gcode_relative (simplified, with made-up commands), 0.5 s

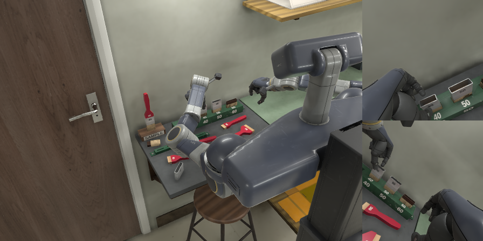R 567 -241 161, 30 1 -95, 95 9 30, 26, tips 15 18 124, 15 75 125, 6 43 74, -10 40 66, -21 39 59. L 712 -37 109, 2 -25 -97, -100 -3 -1, 14, tips 15 -26 124, 15 -67 125, 7 -44 67, -10 -40 60, -22 -40 55. Base. Camera -401 527 959, 74 -30 -60, -42 -90 -7

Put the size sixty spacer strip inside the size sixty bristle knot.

T1 G91 G1 X0.4 Y1.0 Z0.3 A0.0 B0.0 C0.0 S5.1
T1 M100 (thumb) 0.4 10.4 -0.9
T1 M100 (index) 1.7 -16.3 -1.8
T1 M100 (ring) 0.0 0.0 -1.2
T2 G91 G1 X-37.6 Y76.8 Z47.3 A4.2 B-3.7 C1.8 S14.7
T2 M100 (middle) -0.2 0.1 6.0
T2 M100 (ring) 0.1 0.8 2.1
T2 M100 (little) 0.5 1.8 1.8
